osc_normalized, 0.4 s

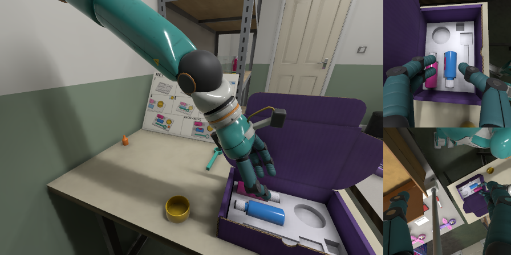R 230 -191 470, 2 19 -98, -1 98 19, 126, tips 0 -75 146, 12 74 147, -12 74 147. L 438 137 106, 33 -45 -83, -91 -40 -14, 38, tips 0 28 145, 12 -27 147, -12 -27 147. Base. Head 46 24. Camera 172 66 323, 64 66 -40, 72 -70 0

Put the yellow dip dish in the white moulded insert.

[0.000, 0.000, 0.000, 0.000, 0.000, 0.000, -1.00, 0.000, 0.000, 0.000, 0.000, 0.000, 0.000, 0.000, 0.000, 0.000, -0.002, -0.001, 0.039, 0.000, 0.000, 0.000, 0.40, 0.000, 0.000, 0.000, 0.000, 0.000, 0.000, 0.000, 0.000, 0.000, 0.000, 0.000, 0.000, 0.000, 0.000]
